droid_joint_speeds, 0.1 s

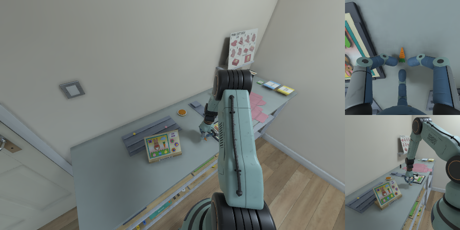R joints 41 50 96 6 31 -99, 385 -350 22, 0 0 -100, 61 79 0, 24, tips 0 -20 133, 17 10 132, -18 10 132. Torso joints 312. Base. Camera 37 164 769, 61 -41 -68, -56 -83 0

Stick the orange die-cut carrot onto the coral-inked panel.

[0.00, 0.12, -0.03, 0.02, -0.10, -0.02, 0.83, 0.000, 0.000, 0.000, 0.000, 0.000, 0.000, 0.000, 0.000, 0.000, 0.000, 0.000, 0.000, 0.00]
